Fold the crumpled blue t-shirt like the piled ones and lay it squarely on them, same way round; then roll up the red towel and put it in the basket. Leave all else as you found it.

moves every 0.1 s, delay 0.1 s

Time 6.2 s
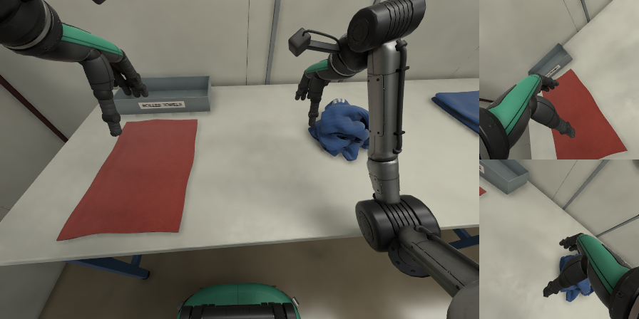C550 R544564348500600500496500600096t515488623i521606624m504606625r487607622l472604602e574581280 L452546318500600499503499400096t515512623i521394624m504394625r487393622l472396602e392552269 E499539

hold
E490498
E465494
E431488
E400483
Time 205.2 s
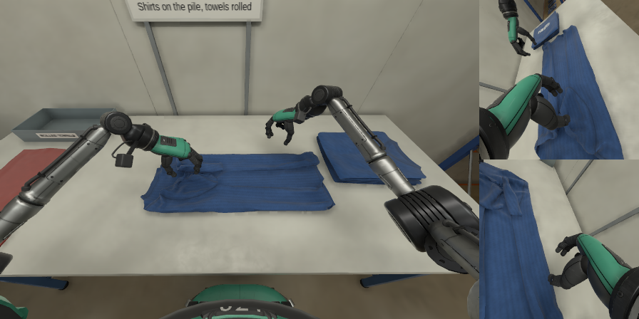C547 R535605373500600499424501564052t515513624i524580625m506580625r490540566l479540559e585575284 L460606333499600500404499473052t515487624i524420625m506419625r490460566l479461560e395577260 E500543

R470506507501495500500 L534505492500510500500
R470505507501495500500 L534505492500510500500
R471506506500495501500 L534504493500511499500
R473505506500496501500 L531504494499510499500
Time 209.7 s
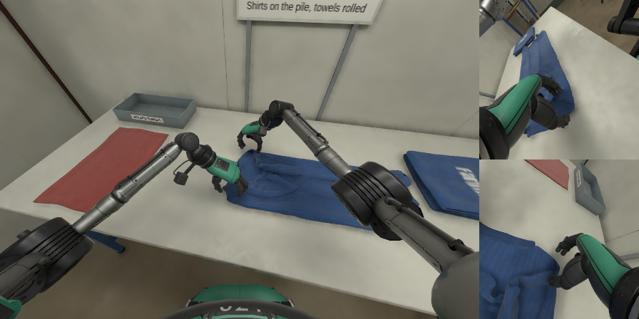C547 R512625379505600497414505550055t515512624i524582625m506582625r490540566l479540559e562571293 L493625327504600499402505517050t515486624i524421625m506421625r490460566l479461560e416587271 E500543

R500512499 L501511499
R500508500 L501508500
R500506500 L500506500
L500503500
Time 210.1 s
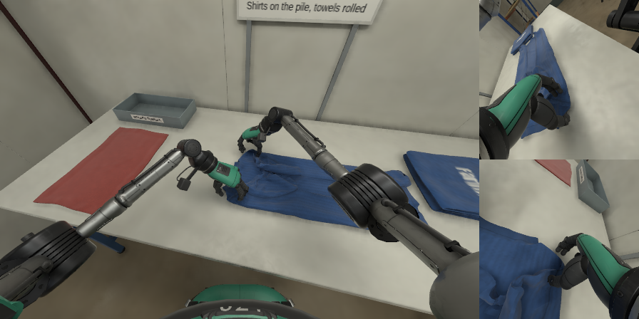C547 R512630379505600497414506550055t515512624i524582625m506582625r490540566l479540559e560572293 L494630326505600499402505517050t515486624i524421625m506421625r490460566l479461560e417588270 E500543

hold
hold
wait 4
L499499500
hold
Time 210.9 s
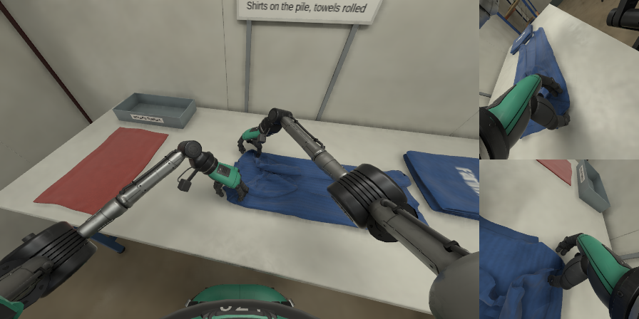C547 R512631379505600497414505550055t515512624i524582625m506582625r490540566l479540559e560572293 L494631326505600499402505517050t515486624i524421625m506421625r490460566l479461560e417588270 E500543

hold
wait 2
R500500500 L500501499
R500501500 L500502499
R500502500 L500502500
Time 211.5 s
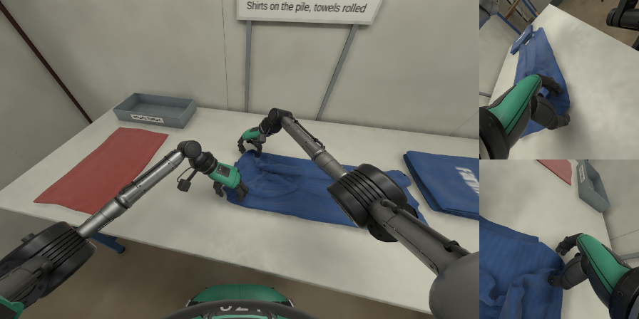C547 R512631379505600497414505550055t515512624i524582625m506582625r490540566l479540559e560572293 L494631326505600499402505517050t515486624i524421625m506421625r490460566l479461560e417588270 E500543

R500503500 L501502500
R500503500 L501503500
R500502499 L500503500
R500502499 L500503500
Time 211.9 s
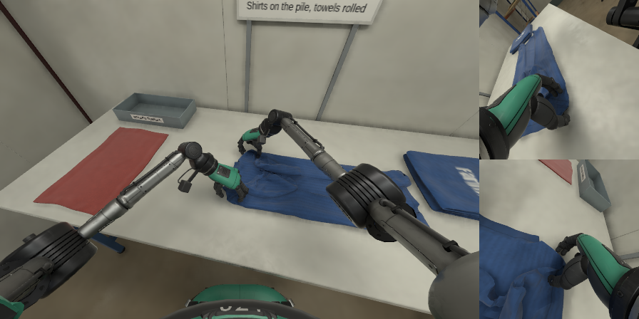C547 R512632379505600497414505550055t515512624i524582625m506582625r490540566l479540559e560572293 L494632327504600499402505517050t515486624i524421625m506421625r490460566l479461560e417588270 E500543

R501503500 L500503499
R500503500 L500503499
R500502500 L500503500
R500503500 L500502500500501500500
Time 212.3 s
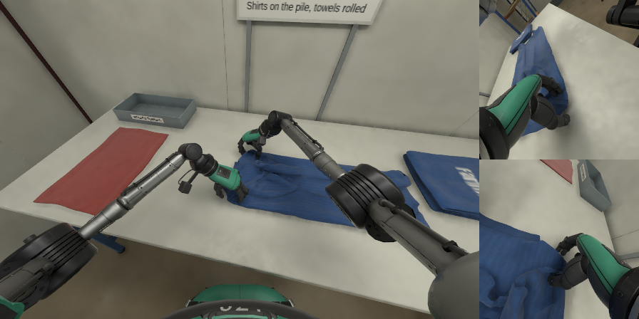C547 R512633379505600497414505550055t515512624i524582625m506582625r490540566l479540559e559572293 L494633327505600499402505517050t515486624i524421625m506421625r490460566l479461560e417589270 E500543

hold
L500503500500500500500
R501504500 Lm501499500
Rt500501500
Li500500501m500499501
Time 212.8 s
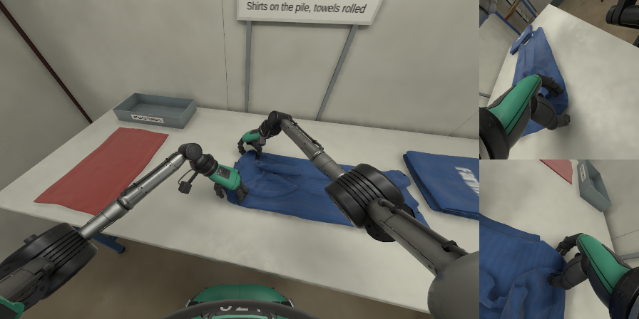C547 R512634380504600498414505550055t515511624i524581625m506581625r490540566l479540559e559572294 L494633327505600499402505518050t515486624i524421625m506421625r490460566l479461560e417589270 E500543

Rm500501501 Lm500499501
hold
Ri500501500 Lt500499501
R501503499t500505500i500495500m500495500 Lt500495500i500506499m500505500
R502503499 L501503500
R503503498t500505500i500495500m500495500 L502503500t500495500i500506500m500505500
R503503498t500505500i500495500m500495500 L502503500t500495500i500505500m500505500
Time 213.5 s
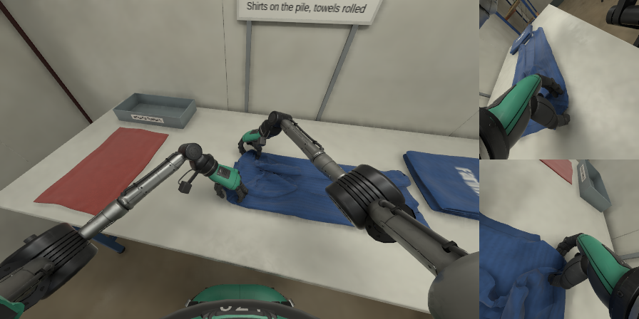C547 R512633380504600498414505550050t515514624i524578625m506578625r490540566l479540559e560573293 L494633327505600499402505518044t515484624i524425625m506424625r490460566l479461560e417589270 E500543

R503503499i500495500m500495500 L501502500t500496500i500505500m500505500
R503503499t500504500i500495500m500495500 L501502500t500495500i500506500m500505500
R503503498t500504500i500495500m500495500 L502502500t500495500i500505500m500505500
R503503498t500504500i500495500m500495500 L502503500t500495500i500505500m500505500
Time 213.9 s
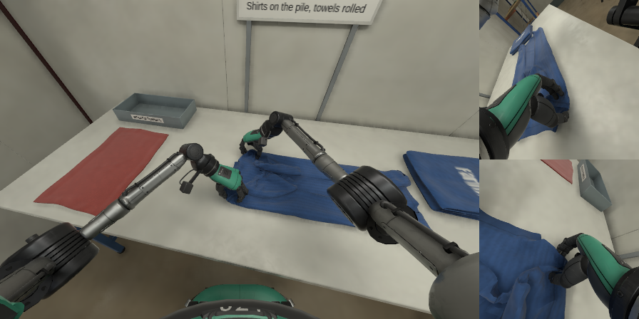C547 R513633379505600498414505550040t515517624i524573625m506572625r490540566l479540559e561573293 L495633326505600499402506518034t515479624i524430626m506430625r490460566l479461560e418589270 E500543

R503503498t500505500i500495500m500495500 L501503500t500495500i500506500m500505500
R503504498t500504500i500495500m500495500 L501503500t500495500i500506500m500505500
R503503499t500504500i500495500m500495500 L501503500t500495500i500506500m500505500
R503503499t500505500i500495500m500495500 L501503500t500494500i500507500m500505500
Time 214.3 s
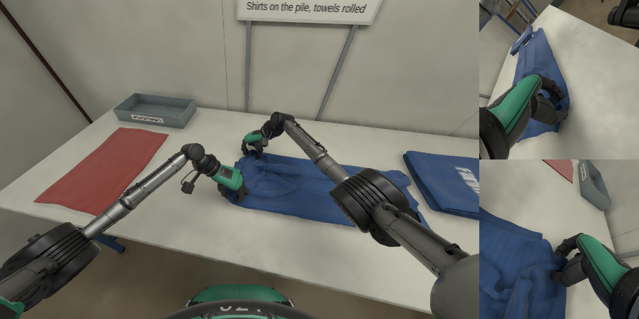C547 R514634378505600498414505550029t515522624i524567625m506566625r490540566l479540559e562574292 L496633326506600499402506518023t515474625i524435626m506435625r490460566l479461560e418589270 E500543

R503504499i500495500m500495500 L501503500t500494500i500507500m500505500
R503504498t500505500i500494500m500495500 L501503500t500494500i500508500m500505500
Rt500505500i500494500m500495500 L501503500t500493499i500508499m500506500
R502503500t500505500i500494500m500495500 Lt500493500i499509499m500506500
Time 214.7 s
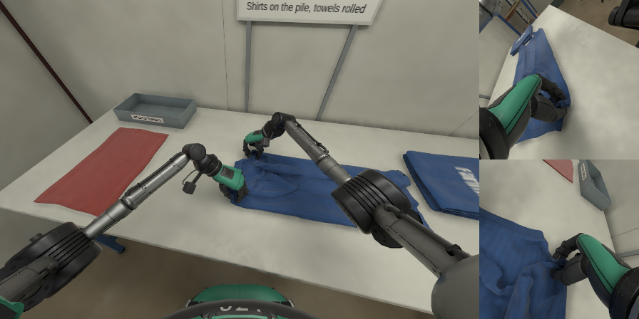C547 R515633378505600497414505550019t515526624i524561626m506560626r490540566l479540559e563575292 L497633326506600499402506518012t515468625i524442627m507441626r490460566l479461560e419589271 E500543

Rt500506500i500493500m500494500 Lt500493499i499509498m500506499
R501504500t500506500i499493500m500494500 Li499504498m500506499
Rt500507499i499492499m500494499 Lt501497499i499502499m499506500
Rt500503499i499492498m500493499 Lt502488497i498507498m499504498
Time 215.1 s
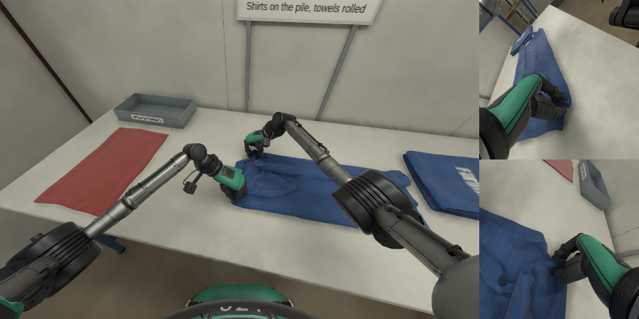C547 R515633378505600497414505550010t515529625i524555627m506554626r490540566l479540559e563575292 L498633326506600499402506518005t514466626i525447626m507445626r490460566l479461560e419589271 E500543

R501504500t501511497i499492497m500495497 Lt504471488i496515494m498511493r500500498l500499498
Rt503527490i496486494m499489493r500500498l500500499 Lt506457477i493522489m498518488r500500497l501500497
Rt506541480i493481490m498483488r500500497l500500497 Lt508454473i492524488m499520487r500500497l501500497
Rt507544476i492480489m497481487 Li492523488r500500497l501500497
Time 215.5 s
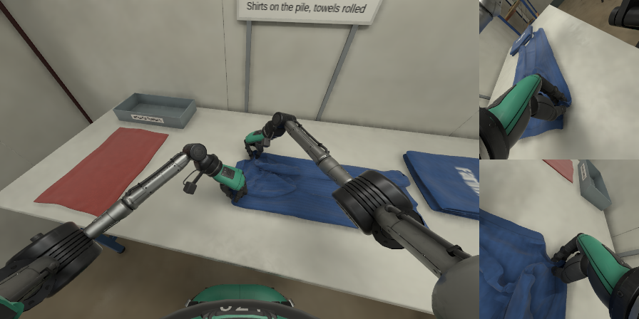C547 R515633378505600497414505550002t514532624i524548625m507550625r490540566l479540559e563575292 L497633326506600499402506518001t514464625i525449626m505447625r490460564l479461558e419589271 E500543

Rr500500497l501500498 Lr500500497
Rr500500497l501501498 Lr500500497l500500498
Ri492479489m497480487l501501498 Lr500500497l500500498
Rt507543477m497479487r500500497l500500498 Li492524488l500500498
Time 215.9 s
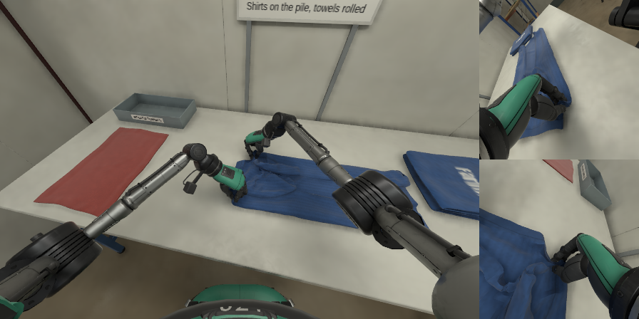C547 R515633378505600497414505550000t515534624i524548625m506550625r490540562l479540555e563575292 L497633326505600499402505518001t514463625i525449626m506447625r490460561l479461555e419589271 E500543

R501501500l500500498 L499502500500500501500r500499497l500499498
R503497500501500501500t507544476i492478488m497478486r500501497l500500498 L501498500
R505492499501499502500l500501498 L504492499500500502500l500499499
R507487498501498503500 L508486498500500503500r500499499l500499499
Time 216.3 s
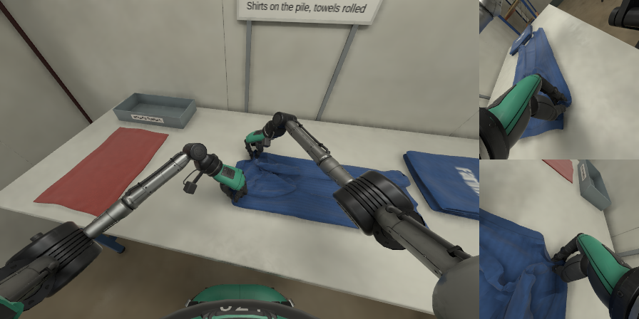C547 R516633377504600498414505550000t515535624i524549625m507550626r490540559l479540553e564576291 L498632326505600499402505518000t514463625i525449626m506447625r490459557l479460552e419589271 E500543

R510483498502498503500r499501499l500501499 L511481497501500503500
R512481498502498503500 L513480497501500503500r499499499l500499499
R514481497501497503500r500501499 L516480496500500502500r499499499
R516482497501497504500r500501499 L518481496r500498499
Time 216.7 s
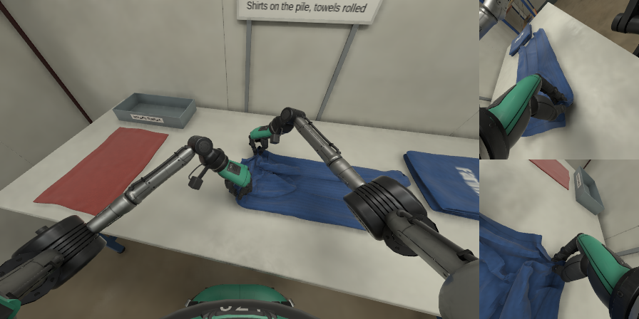C547 R520626377500600501412500548000t515535624i524549625m506550626r490541557l478542551e570577289 L502625325500600500402500518000t514463625i525449626m506447625r490458556l478459551e421588274 E500543

R517483497501498504500 L518482496
R518483496501498503500r500501499 L519482495r500499500
R519484496501498503500 L520484495
R519486496501498503500 L521485495
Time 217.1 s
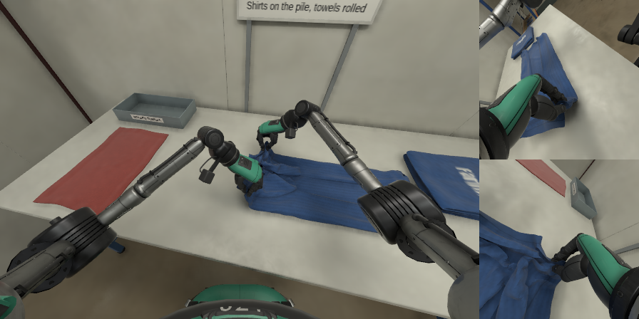C547 R527619375495600502411494545000t515535624i524549625m506550626r490542556l478542551e576577287 L509617323500600500402500518000t514463625i525449626m506447625r490457556l478458551e425586277 E500543

R519489496501498503500 L521488495
R520490496501498502500 L522490495
R521492496501499502500 L524492494500499500500
R522494495501499502500 L525493494
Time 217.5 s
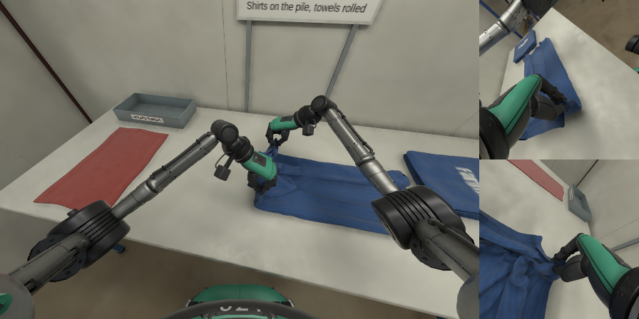C547 R535613374491599504410490542000t515535624i524549625m506550626r490543556l478542551e582577285 L519612321500600500402500518000t514463625i525449626m506447625r490457556l478458551e431585281 E500543

R521495495501498502500 L525494495
R521494495501498502500 L524494494500499500500
R522494495500499502500 L524495494
R521494495500499502500 L525495494
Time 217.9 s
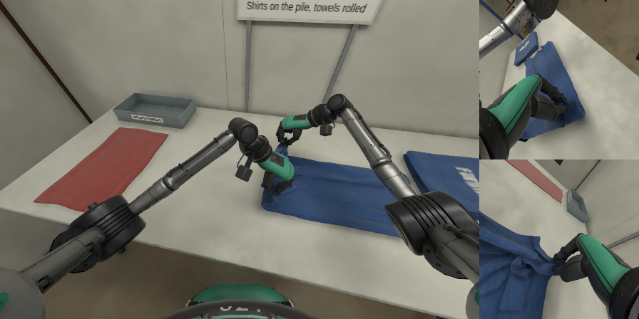C547 R544611372488599506409486540000t515535624i524549625m506550626r490543556l478542551e587577282 L529609319499600499401499516000t514463625i525449626m506447625r490457556l478458551e439585283 E500543

R520495496501499502500 L524494495
R518496496501499502500 L521495495500499499500
R515496497500499501500 L516496496
R510497497500499501500 L512497497501499500500
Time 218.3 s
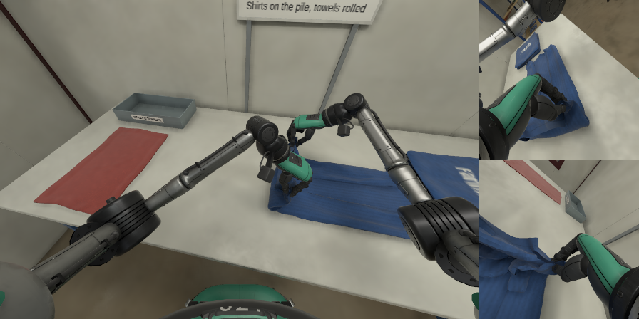C547 R552609370484599507409483538000t515535624i524549625m506550626r490543556l478542551e591577279 L539607316499600499401500515000t514463625i525449626m506447625r490457556l478458551e447583285 E500543

R506498498 L507498498
L503499499
hold
hold
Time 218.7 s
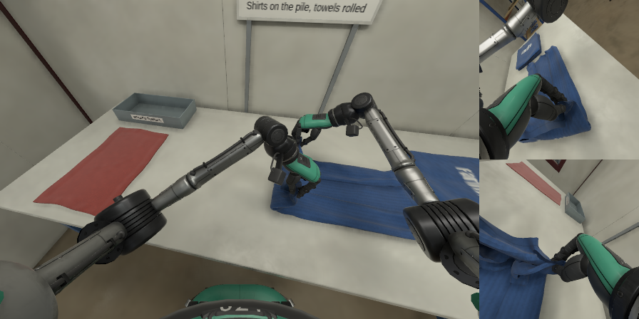C547 R556608370483598506409482538000t515535624i524549625m506550626r490543556l478542551e593577279 L543606316499600500401499514000t514463625i525449626m506447625r490457556l478458551e449583285 E500543

hold
hold
hold
R499499500
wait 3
B500499500
B498493500
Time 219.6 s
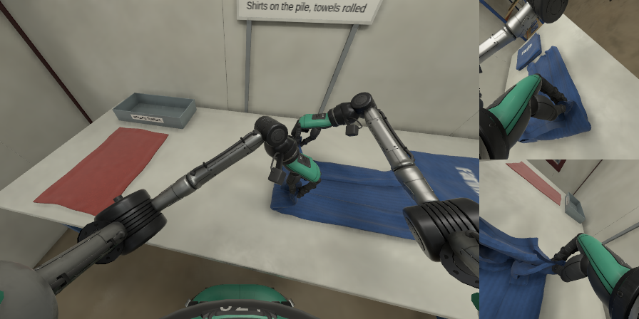C547 R555608370484598506409482538000t515535624i524549625m506550626r490543556l478542551e593577279 L543606316499600500401499514000t514463625i525449626m506447625r490457556l478458551e449583285 E500543

B497485500
B495478501
B494471501
B492464500
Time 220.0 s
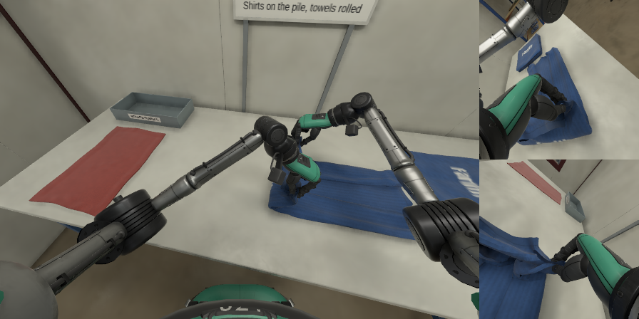C547 R556608370484598506409483538000t515535624i524549625m506550626r490543556l478542551e594577279 L543606316500600500401500514000t514463625i525449626m506447625r490457556l478458551e450583285 E500543

B491459500
B490455501
B490452501
B489451501
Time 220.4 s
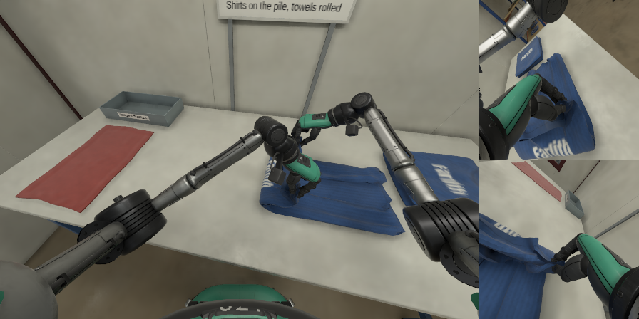C547 R555608370484598506409482538000t515535624i524549625m506550626r490543556l478542551e593577279 L543606316500600500401500514000t514463625i525449626m506447625r490457556l478458551e450583285 E500543

B489450501
B489451501
B490453500
B490457500
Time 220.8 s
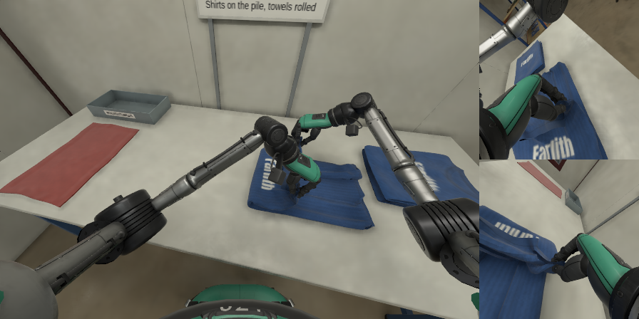C547 R555608370483598506409482538000t515535624i524549625m506550626r490543556l478542551e593577279 L543606316499600500401499514000t514463625i525449626m506447625r490457556l478458551e449583285 E500543

B491462501
B493468501
B495474500
B496481500
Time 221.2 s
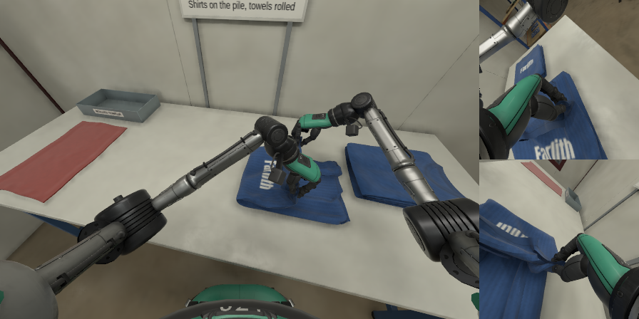C547 R555608370483598507409482538000t515535624i524549625m506550626r490543556l478542551e592577279 L543606316499600500401499514000t514463625i525449626m506447625r490457556l478458551e449583285 E500543

B497489500
hold
hold
hold
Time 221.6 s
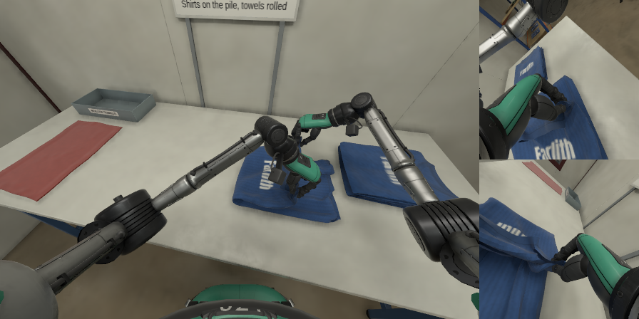C547 R555608370483598506409482538000t515535624i524549625m506550626r490543556l478542551e592577279 L543606316499600500401499514000t514463625i525449626m506447625r490457556l478458551e449583285 E500543

hold
hold
hold
hold
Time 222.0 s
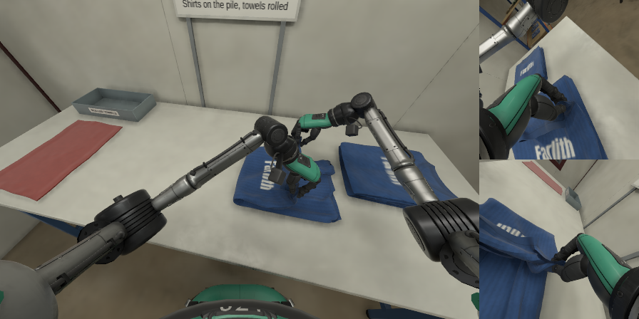C547 R555608370483598506409482538000t515535624i524549625m506550626r490543556l478542551e593577279 L543606316499600500401499514000t514463625i525449626m506447625r490457556l478458551e449583285 E500543

hold
hold
hold
hold
